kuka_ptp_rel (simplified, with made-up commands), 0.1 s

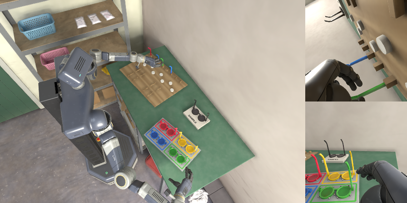R joints 79 70 -52 26 114 -102 -49, 411 -557 118, 8 75 -66, 96 12 24, 96, tips 15 -12 123, 21 106 124, 4 106 125, -13 107 122, -28 104 102. L joints 69 67 -97 72 -14 21 -2, 666 349 96, 96 17 -23, -18 98 0, 19, tips 15 -30 124, 24 -64 125, 6 -64 125, -10 -40 66, -21 -39 59. Torso joints 574. Base. Camera 176 -744 1274, 20 52 -83, 93 -36 0

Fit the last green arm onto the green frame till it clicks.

R: PTP_REL {A1 -0.05, A2 0.02, A3 0.00, A4 -0.07, A5 0.00, A6 0.01, A7 -0.02}
L: PTP_REL {A1 -1.09, A2 -0.14, A3 0.70, A4 -1.64, A5 0.09, A6 0.98, A7 -0.23}
L: GRIP(18.6)
